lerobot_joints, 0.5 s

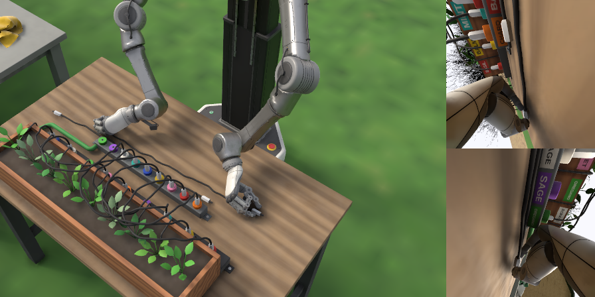R joints 49 6 -102 50 12 -96 65, 627 -157 13, -4 -90 -44, 100 -2 -4, 9, tips 16 33 134, 17 69 136, 7 47 80, -11 43 71. L joints 48 46 -113 75 9 -82 79, 584 513 18, -10 89 -45, -99 -10 4, 10, tips 16 -32 134, 17 -69 135, 7 -47 81, -11 -43 72. Torso joints 867. Base. Camera 1334 932 1340, -52 -38 -77, -61 79 2
{"right_j1.pos": 49.3, "right_j2.pos": 5.9, "right_j3.pos": -101.7, "right_j4.pos": 49.7, "right_j5.pos": 12.1, "right_j6.pos": -95.5, "right_j7.pos": 64.9, "right_grip.pos": 9, "right_thumb_x.pos": 15.6, "right_thumb_y.pos": 32.6, "right_thumb_z.pos": 134.5, "right_index_x.pos": 16.5, "right_index_y.pos": 68.9, "right_index_z.pos": 135.6, "right_middle_x.pos": 7.0, "right_middle_y.pos": 46.9, "right_middle_z.pos": 80.1, "right_ring_x.pos": -10.8, "right_ring_y.pos": 43.3, "right_ring_z.pos": 71.3, "left_j1.pos": 48.2, "left_j2.pos": 46.3, "left_j3.pos": -112.6, "left_j4.pos": 74.8, "left_j5.pos": 8.6, "left_j6.pos": -81.9, "left_j7.pos": 79.2, "left_grip.pos": 9, "left_thumb_x.pos": 15.5, "left_thumb_y.pos": -32.3, "left_thumb_z.pos": 134.2, "left_index_x.pos": 16.8, "left_index_y.pos": -68.9, "left_index_z.pos": 135.1, "left_middle_x.pos": 7.0, "left_middle_y.pos": -47.5, "left_middle_z.pos": 80.6, "left_ring_x.pos": -10.8, "left_ring_y.pos": -43.4, "left_ring_z.pos": 71.6, "t1.pos": 867.0, "forward.pos": 0.0, "left.pos": 0.0, "turn_left.pos": 0.0}

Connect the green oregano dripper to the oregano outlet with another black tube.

{"right_j1.pos": 49.2, "right_j2.pos": 4.1, "right_j3.pos": -102.3, "right_j4.pos": 45.3, "right_j5.pos": 12.6, "right_j6.pos": -92.8, "right_j7.pos": 64.5, "right_grip.pos": 2, "right_thumb_x.pos": 16.6, "right_thumb_y.pos": 38.5, "right_thumb_z.pos": 134.5, "right_index_x.pos": 16.6, "right_index_y.pos": 63.8, "right_index_z.pos": 136.1, "right_middle_x.pos": 6.9, "right_middle_y.pos": 46.8, "right_middle_z.pos": 80.1, "right_ring_x.pos": -10.8, "right_ring_y.pos": 43.6, "right_ring_z.pos": 70.9, "left_j1.pos": 47.5, "left_j2.pos": 44.8, "left_j3.pos": -112.6, "left_j4.pos": 71.9, "left_j5.pos": 8.7, "left_j6.pos": -80.5, "left_j7.pos": 79.3, "left_grip.pos": 4, "left_thumb_x.pos": 16.6, "left_thumb_y.pos": -37.3, "left_thumb_z.pos": 134.2, "left_index_x.pos": 16.6, "left_index_y.pos": -65.5, "left_index_z.pos": 134.9, "left_middle_x.pos": 7.0, "left_middle_y.pos": -47.4, "left_middle_z.pos": 80.8, "left_ring_x.pos": -10.8, "left_ring_y.pos": -42.7, "left_ring_z.pos": 71.1, "t1.pos": 866.9, "forward.pos": 0.0, "left.pos": 0.2, "turn_left.pos": 0.0}
